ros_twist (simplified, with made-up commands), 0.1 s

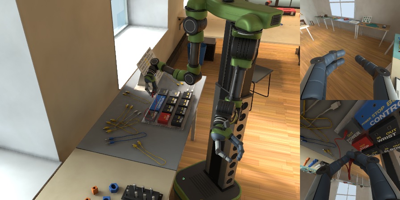R 305 -409 193, 14 52 -84, -98 -6 -20, 0, tips 0 -9 145, 12 0 143, -12 13 147. L 470 638 512, 15 92 -35, 98 -19 -8, 24, tips 0 21 145, 12 -20 146, -12 -20 146. Base. Camera 1117 1204 1313, -37 -75 -55, -89 45 -2

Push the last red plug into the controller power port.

right_twist: {linear: {x: -0.044, y: -0.079, z: -0.008}, angular: {x: 0.32, y: -0.22, z: -0.79}}
right_gripper: {position: 0.001}
right_thumb: {thumb_x: 0.000, thumb_y: 0.030, thumb_z: -0.015}
right_index: {index_x: 0.000, index_y: -0.018, index_z: -0.007}
right_middle: {middle_x: 0.000, middle_y: -0.022, middle_z: -0.011}
left_twist: {linear: {x: 0.000, y: 0.000, z: 0.000}, angular: {x: 0.00, y: 0.00, z: 0.00}}
left_gripper: {position: 0.024}
left_thumb: {thumb_x: 0.000, thumb_y: 0.000, thumb_z: 0.000}
left_index: {index_x: 0.000, index_y: 0.000, index_z: 0.000}
left_middle: {middle_x: 0.000, middle_y: 0.000, middle_z: 0.000}
cmd_vel: {linear: {x: 0.000, y: 0.000}, angular: {z: 0.00}}
